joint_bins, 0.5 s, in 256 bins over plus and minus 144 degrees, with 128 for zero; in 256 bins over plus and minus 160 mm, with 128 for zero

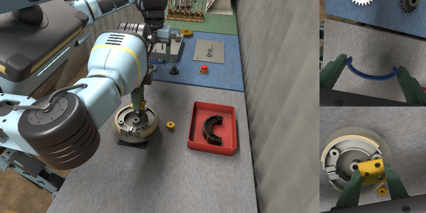R joints 133 15 -86 105 100 -95 -90, 436 -6 100, 0 -1 -100, 0 100 -1, 38. L joints 140 51 -88 120 -74 97 -20, 436 215 131, 0 0 -100, 100 -1 0, 86. Torso joints 294. Base. Camera 607 -519 548, -15 74 -66, 98 21 1

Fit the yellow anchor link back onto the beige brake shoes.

128 128 128 128 128 128 128 75 128 128 128 128 128 128 128 186 128 128 128 128
